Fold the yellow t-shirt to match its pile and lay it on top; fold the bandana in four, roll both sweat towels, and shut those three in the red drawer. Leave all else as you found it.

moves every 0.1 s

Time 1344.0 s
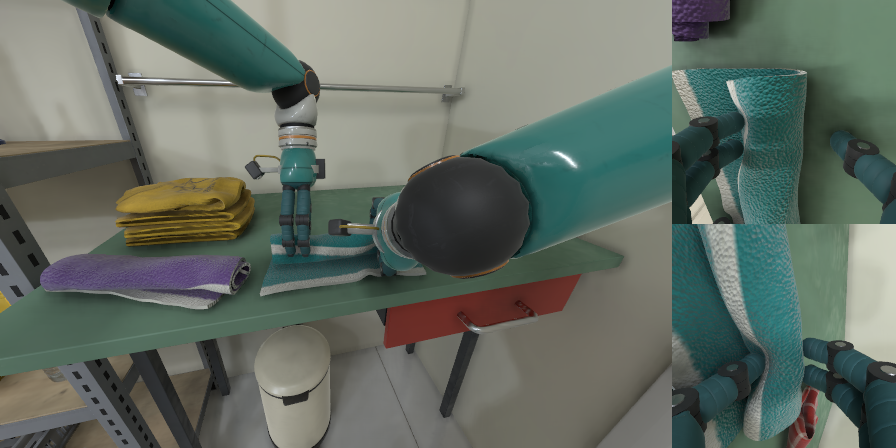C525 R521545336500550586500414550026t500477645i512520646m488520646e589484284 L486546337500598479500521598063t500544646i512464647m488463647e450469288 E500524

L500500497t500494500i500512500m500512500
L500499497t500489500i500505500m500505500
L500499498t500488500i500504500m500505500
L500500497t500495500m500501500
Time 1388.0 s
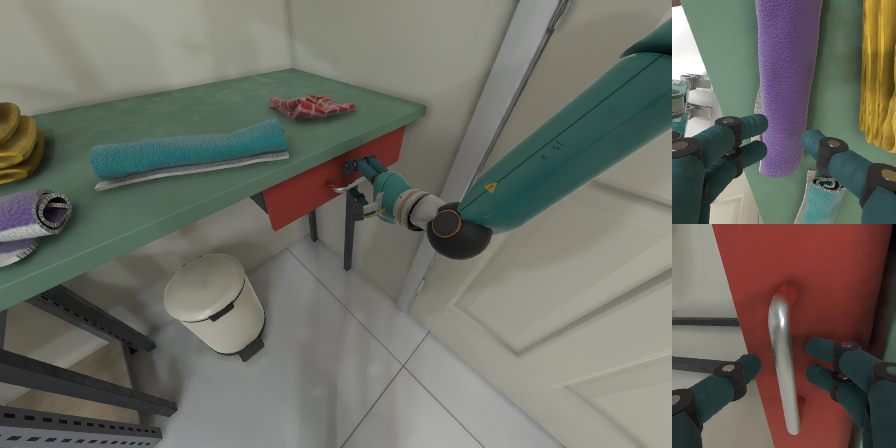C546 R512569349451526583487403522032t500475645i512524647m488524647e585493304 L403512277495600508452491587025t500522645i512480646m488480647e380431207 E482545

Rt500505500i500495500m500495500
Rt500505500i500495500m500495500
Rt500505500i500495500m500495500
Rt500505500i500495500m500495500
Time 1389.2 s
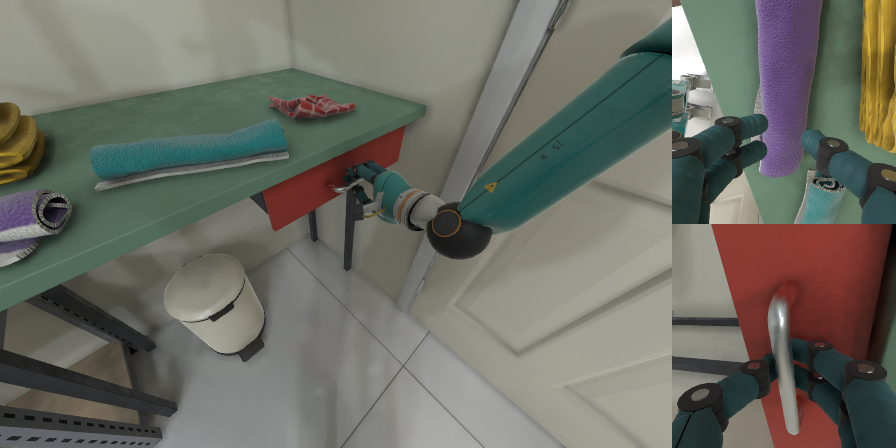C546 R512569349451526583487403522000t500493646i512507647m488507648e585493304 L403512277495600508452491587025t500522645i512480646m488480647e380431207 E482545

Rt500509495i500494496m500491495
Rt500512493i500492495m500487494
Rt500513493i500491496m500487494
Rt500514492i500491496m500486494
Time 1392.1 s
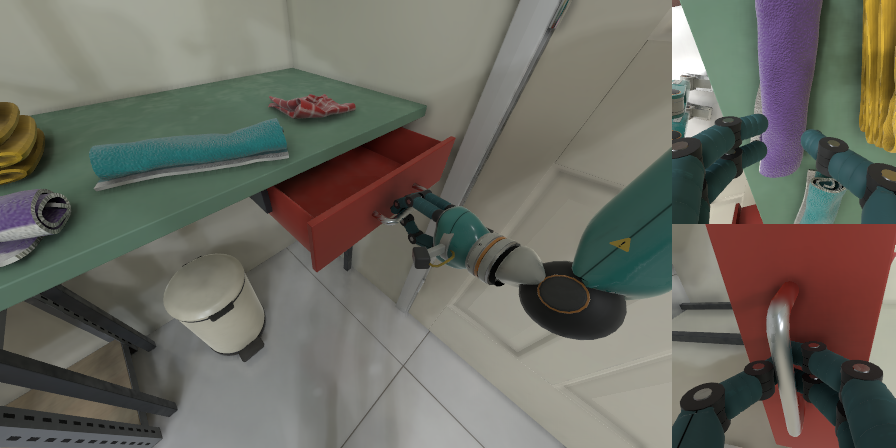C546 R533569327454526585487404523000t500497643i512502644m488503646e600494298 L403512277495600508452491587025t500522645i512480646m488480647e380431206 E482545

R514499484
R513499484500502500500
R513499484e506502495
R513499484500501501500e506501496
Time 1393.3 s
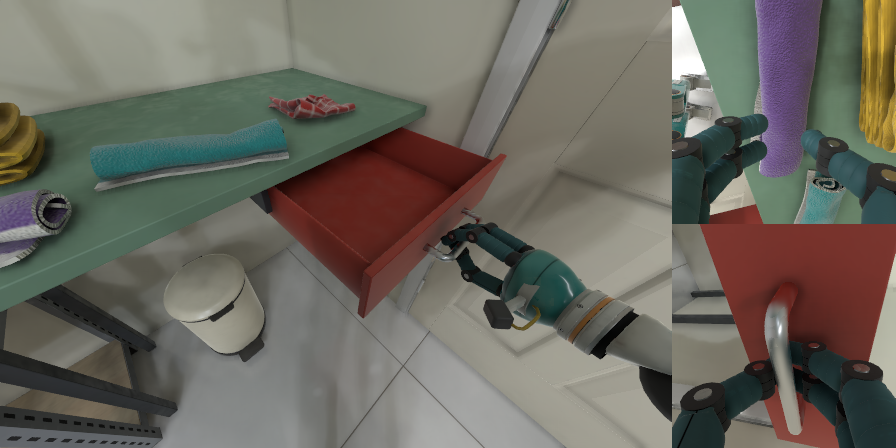C546 R550570309458526587488404524000t500497643i512502644m488503646e613497288 L403512277495600508452491587025t500522645i512480646m488480647e380431207 E482545

hold
hold
R502499497500501500500t500512494i500492497m500490495
R504499495t500509495i500495498m500492496
R505499493500501500500t500508497i500496499m500493497
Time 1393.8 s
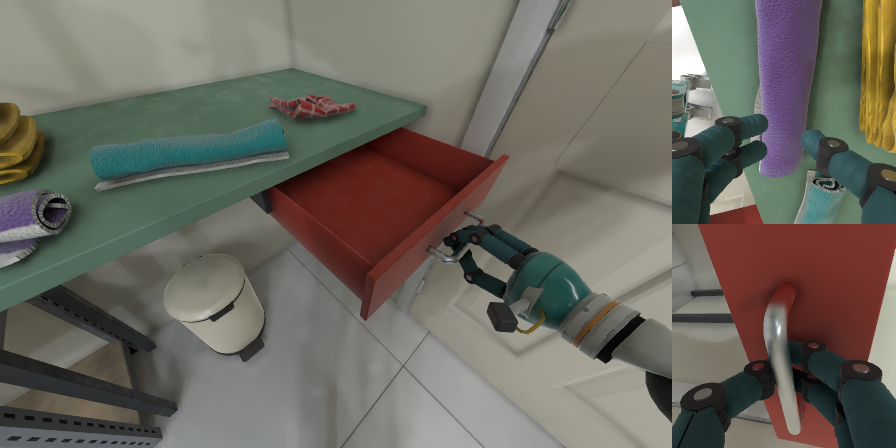C546 R550569308458526587489403524000t500496644i512502644m488502646e613498288 L403512277495600508452491587025t500522645i512480646m488480647e380431206 E482545

R505499493t500507497i500497499m500494497
R505499493500501500500t500506497m500495497
R505500494t500506497i500497499m500495498
R505500494500501500500e508503492
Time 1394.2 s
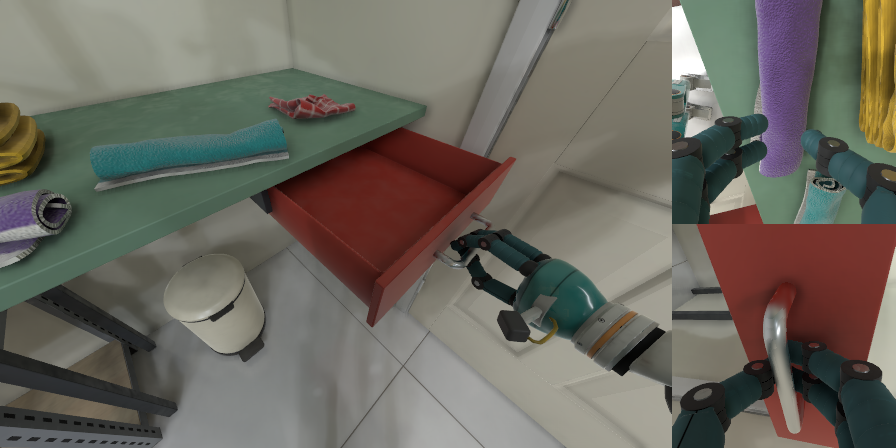C546 R552569306459526588489403524000t500496644i512502645m488503646e614498287 L403512277495600508452491587025t500522645i512480646m488480647e380431206 E482545

R505499493t500505498i500498499m500495498e509503490
R505499493500501500500
R505499494
R505500494m500496498
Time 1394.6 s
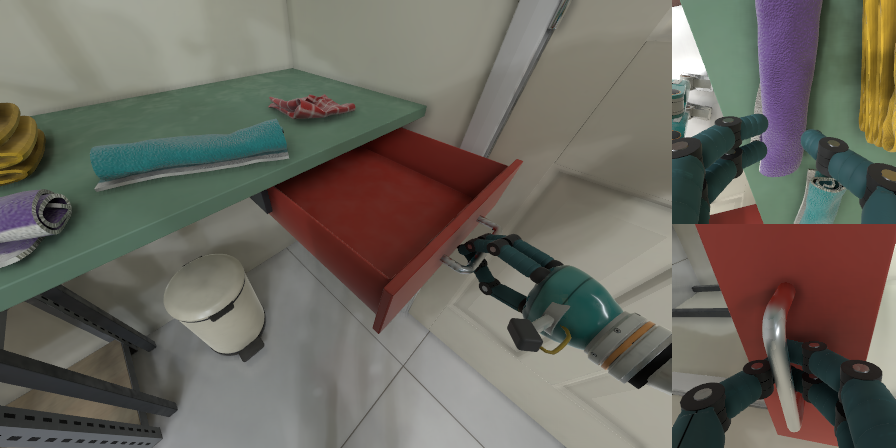C546 R554569304460526588489403524000t500495645i512503645m488503646e617499284 L403512277495600508452491587025t500522645i512480646m488480647e380431206 E482545

R505500493500501500500
R505500493t500505498
R505500494500501500500
Rm500495498
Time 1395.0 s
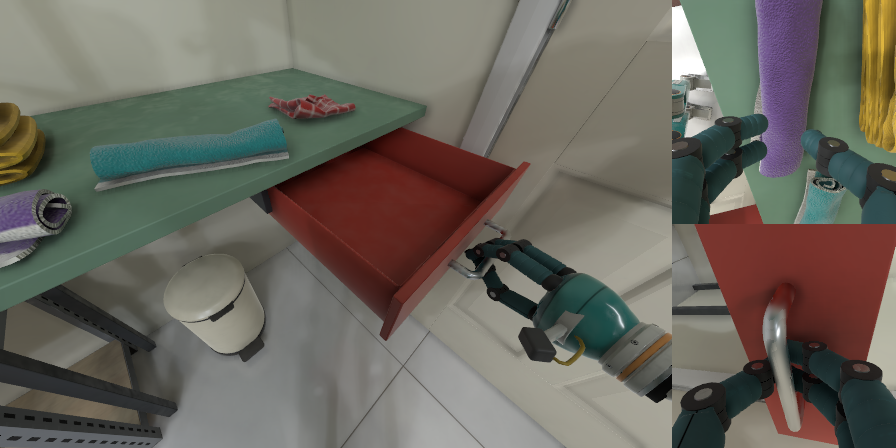C546 R556569302461526588490403524000t500495645i512503645m488503646e618499282 L403512277495600508452491587025t500522645i512480646m488480647e380431207 E482545

hold
hold
R503500496
R505500494500501500500
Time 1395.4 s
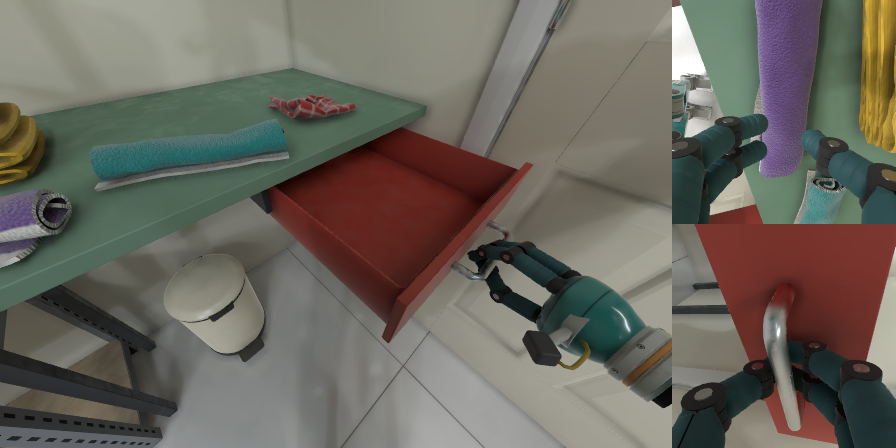C546 R557569301461526589490403524000t500495645i512503645m488504647e618500282 L403512277495600508452491587025t500522645i512480646m488480647e380431206 E482545

R506500493
R506500493500501500500e506501493
R506500493500501500500e508502491
R506499493500501500500e508502491
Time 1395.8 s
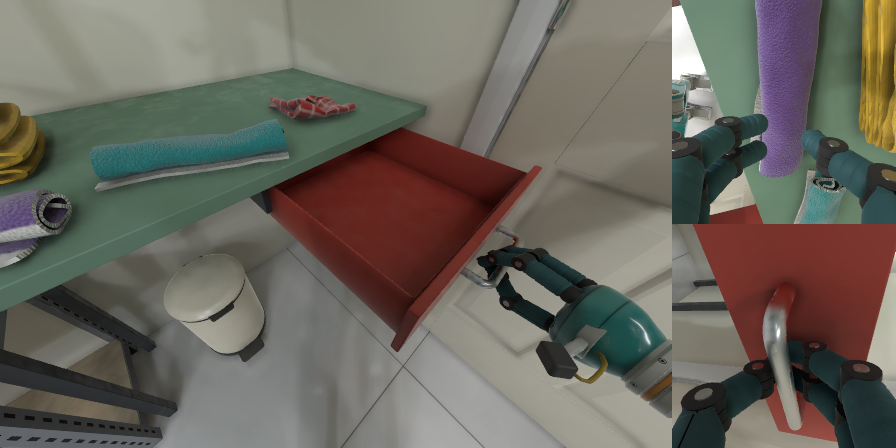C546 R559569298462526589490403524000t500495645i512503645m488504647e621500279 L403512277495600508452491587025t500522645i512480646m488480647e380431207 E482545

R505500493500501500500e506502493
R505500493500501500500
R506499493500501500500
R506500493500501500500
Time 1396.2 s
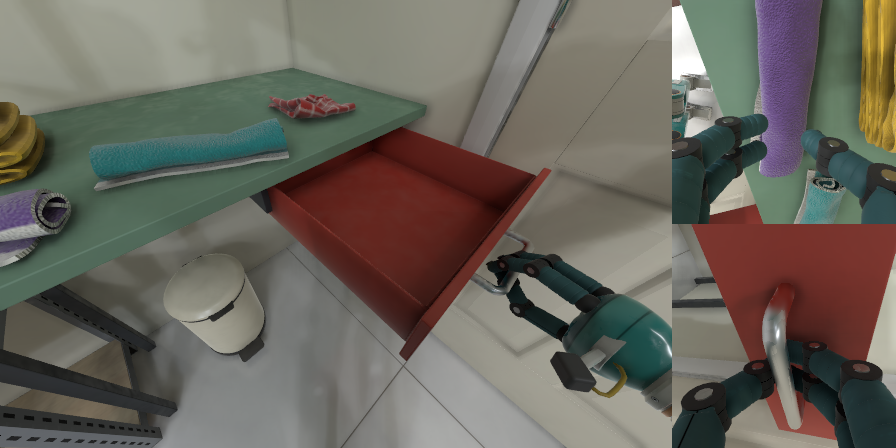C546 R562569296464526590490403524000t500495645i512503645m488504647e623500277 L403512277495600508452491587025t500522645i512480646m488480647e380431206 E482545

R503500495500501500500
R501500498
hold
hold
R502500497t500504498
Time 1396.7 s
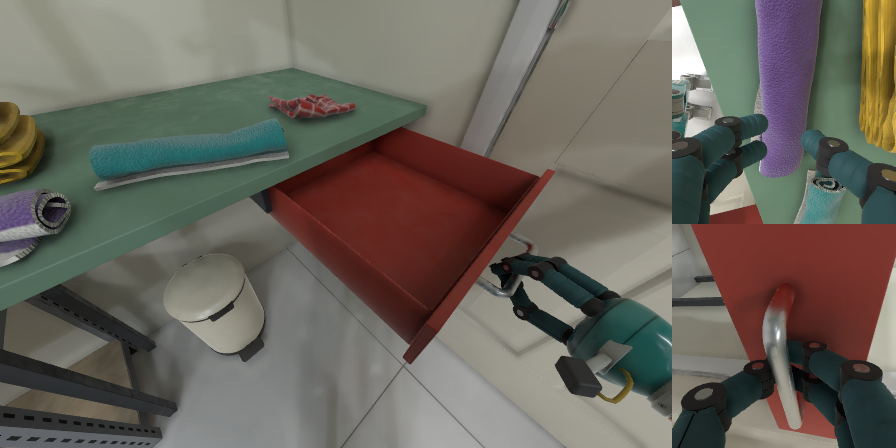C546 R562569295464526590490403524000t500495645i512503645m488504647e623501276 L403512277495600508452491587025t500522645i512480646m488480647e380431207 E482545

R503500496500501500500i500498500m500495498
R504500495i500499500m500496498
R504499495t500503499
R504499495500501500500
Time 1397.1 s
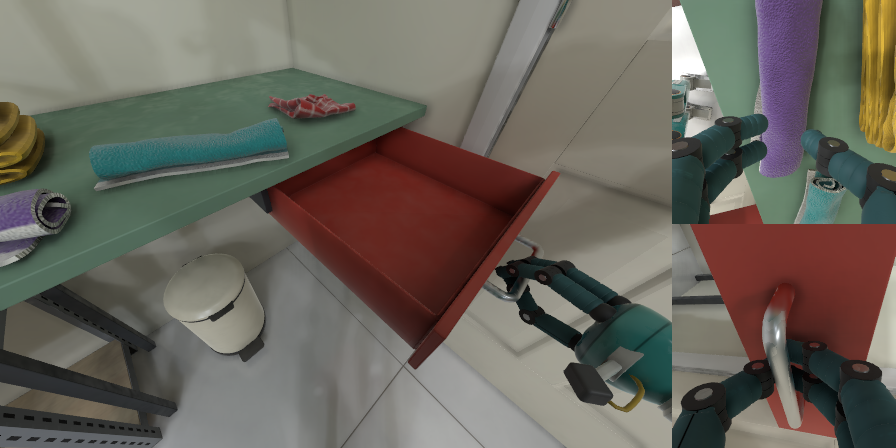C546 R564569294465526590490403524000t500495645i512503646m488504647e624501276 L403512277495600508452491587025t500522645i512480646m488480647e380431207 E482545

R504500495
R503500495500501500500
R504500495
R504500495500501500500
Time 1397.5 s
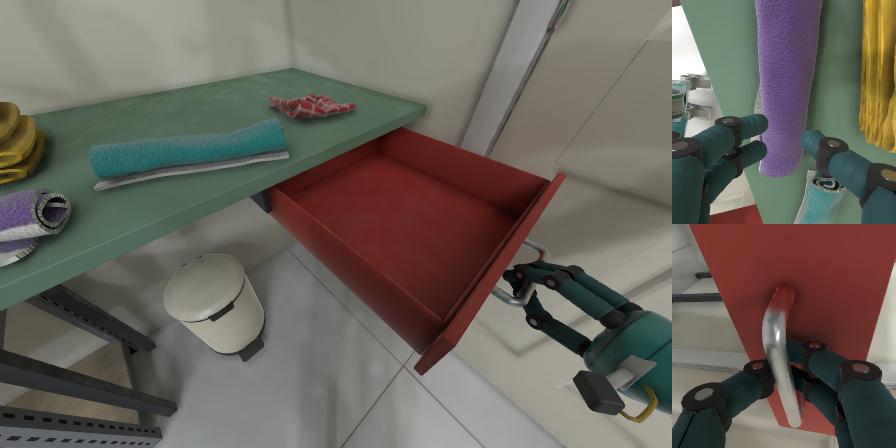C546 R565569292466526590491403524000t500495645i512503646m488504647e624501274 L403512277495600508452491587025t500522645i512480646m488480647e380431207 E482545

R504500495
R503500495e506500492
R504500495500501500500e507500490
R504500495
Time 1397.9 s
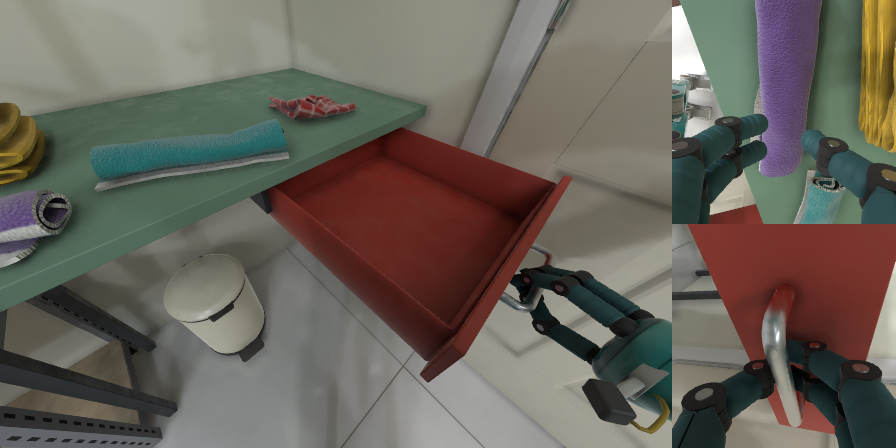C546 R567569290467526591491403524000t500495645i512503646m488504647e626502272 L403512277495600508452491587025t500522645i512480646m488480647e380431207 E482545

R503500496500501500500
R502500497
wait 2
Rt500502499m500497499
Rt500501500i500499500m500499500
Rt500499500i500501500m500501500
Rt500498500i500502500m500502500
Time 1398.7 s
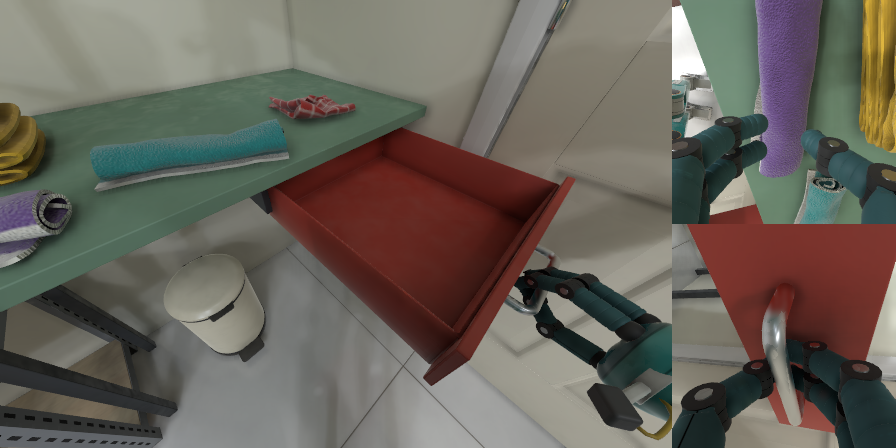C546 R567569290468526591491403524000t500494645i512504646m488505648e627502271 L403512277495600508452491587025t500522645i512480646m488480647e380431207 E482545

Rt500496500i500504500m500503500
Rt500495500i500505500m500504499
Rt500488500i500513501m500513499
Rt500484500i500517501m500519499
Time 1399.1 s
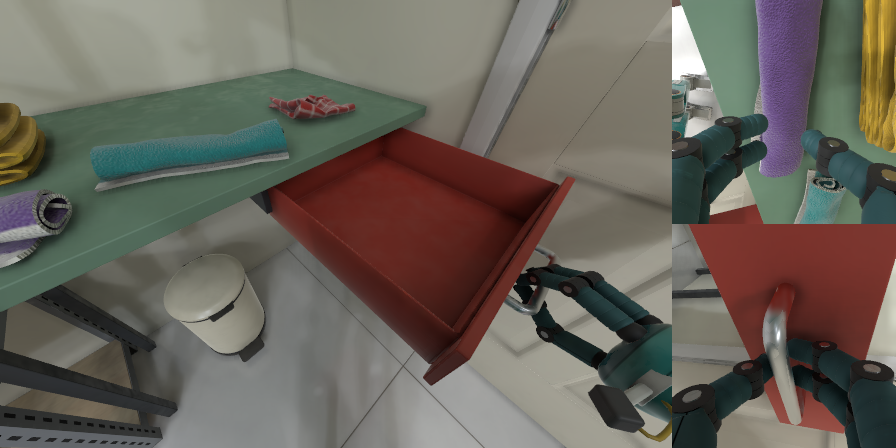C546 R567569290468526591491403524011t500485645i512512646m488514647e627502271 L403512277495600508452491587025t500522645i512480646m488480647e380431207 E482545

Rm500514500
Rm500507500
hold
Ri500503500
Ri500503500
hold
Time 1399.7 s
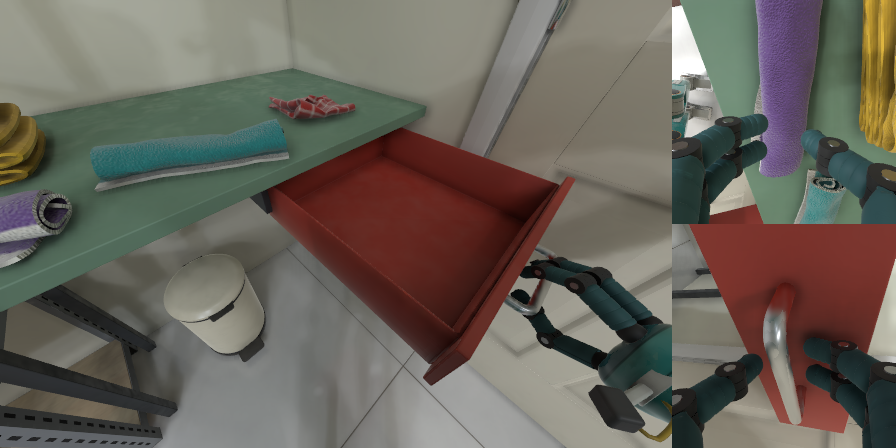C546 R567569289468526591491403524031t500475645i512523646m488524647e627502271 L403512277495600508452491587025t500522645i512480646m488480647e380431207 E482545

hold
Ri500503501
R500499499
R501498496
R503498492
R505498487i500499500
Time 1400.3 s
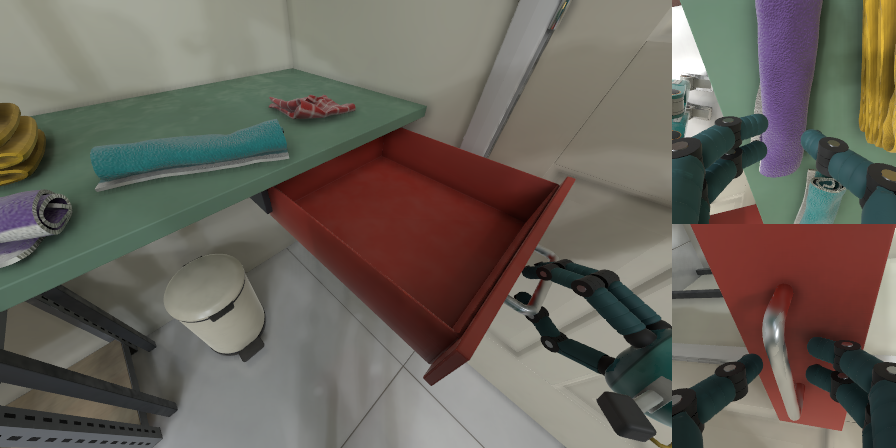C546 R568569288468526591491403524033t500475645i512526647m488524647e627502270 L403512277495600508452491587025t500522645i512480646m488480647e380431207 E482545

R506496485e508500488
R507487489e514491487
R508477496
R508472501
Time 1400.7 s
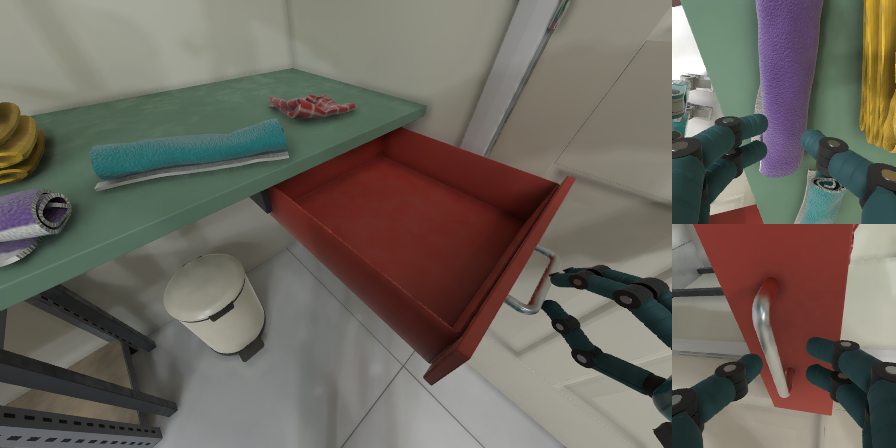C545 R571563283468526591491403524032t500475645i512525647m488524647e632498266 L403512277495600508452491587025t500522645i512480646m488480647e380431207 E482545

R507471504
R507471505
R508471505500501500500
R508471507499502500500
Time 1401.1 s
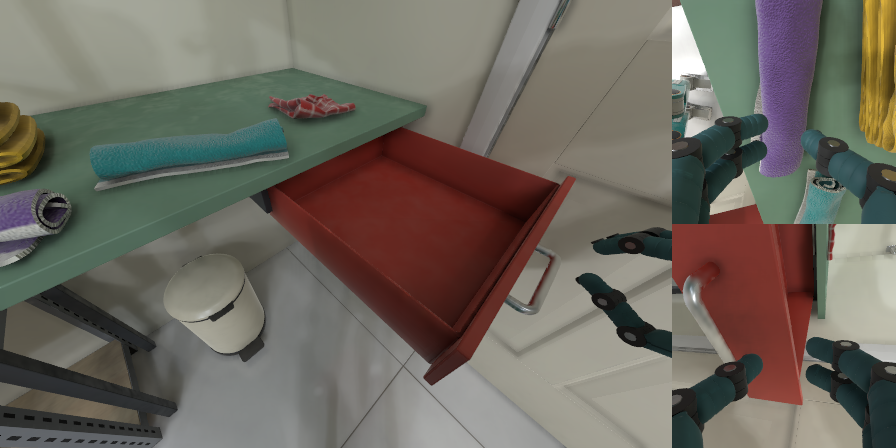C546 R574550285468526591491404525032t500475645i512525647m488524647e637485265 L403512277495600508452491587025t500522645i512480646m488480647e380431207 E482545

R506473508
R504481507500501500500
R502489504e500489502
R501493503e499493503
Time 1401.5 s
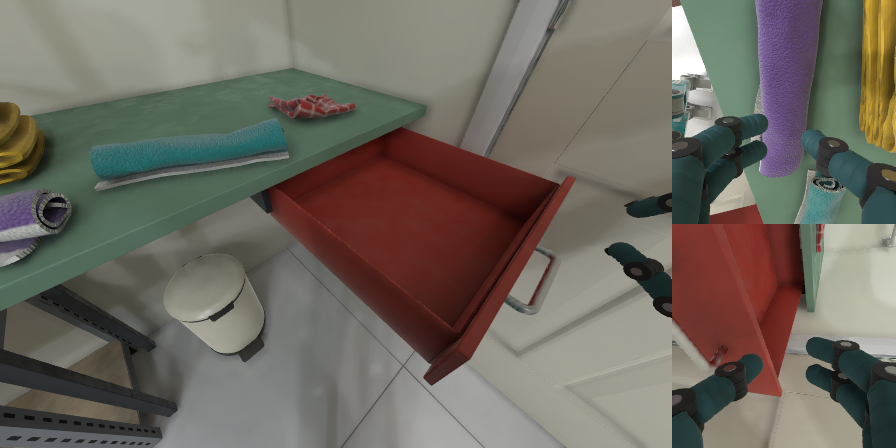C545 R576542288470527591491404526032t500475645i512525647m488524647e639475265 L403512277495600508452491587025t500522645i512480646m488480647e380431207 E482545

R501494503e499493503
R502494503500501500500e500492503
R501495502499501501500e493496512
R500496500e484500527
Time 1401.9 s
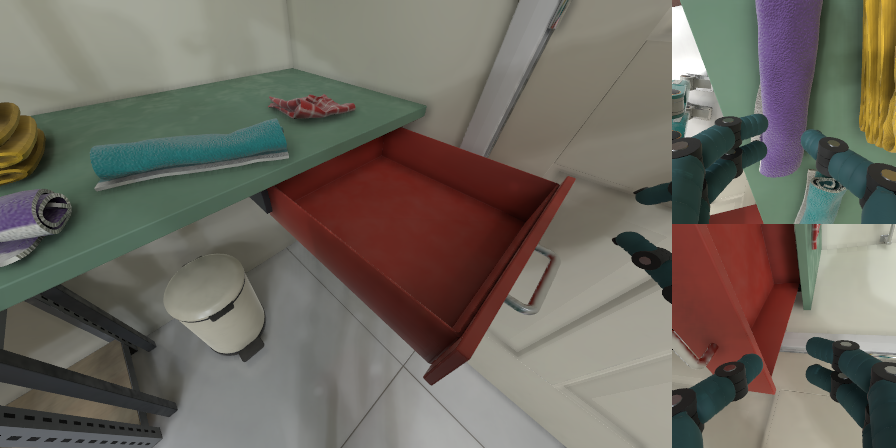C545 R577539289471528591492404526032t500475645i512525647m488524647e638472268 L403512277495600508452491587025t500522645i512480646m488480647e380431207 E482545

R502494502e477499536
R503494503501500499500e482497527
Re492499511
hold
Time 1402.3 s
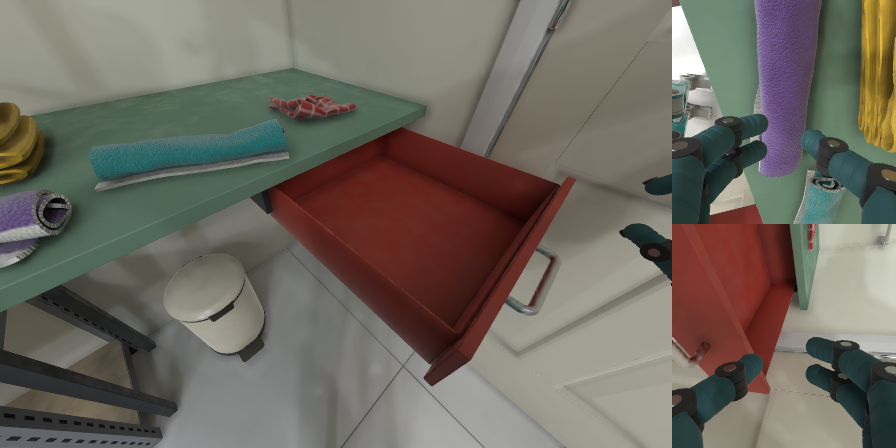C546 R577537290470527592492404526032t500475645i512525647m488524647e631471278 L403512277495600508452491587025t500522645i512480646m488480647e381431206 E482545

hold
hold
hold
hold
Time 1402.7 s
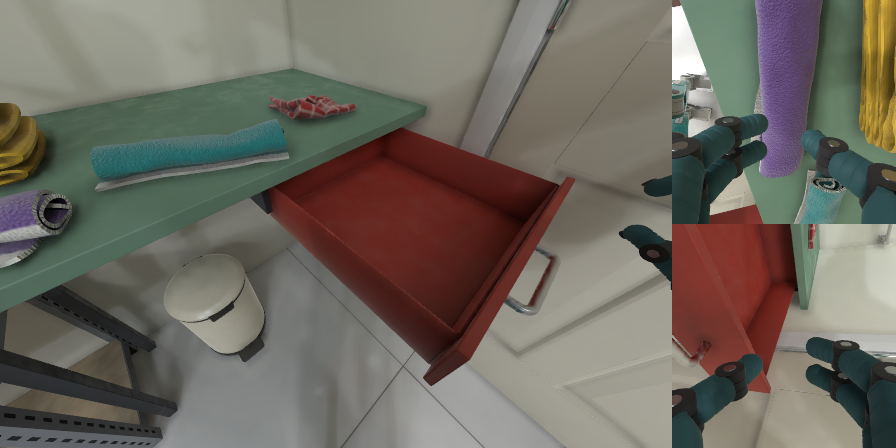C546 R577537289471527592492404526032t500475645i512525647m488524647e631472278 L403512277495600508452491587025t500522645i512480646m488480647e380431207 E482545

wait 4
B500501499
B500507497
B499516494
B499523491
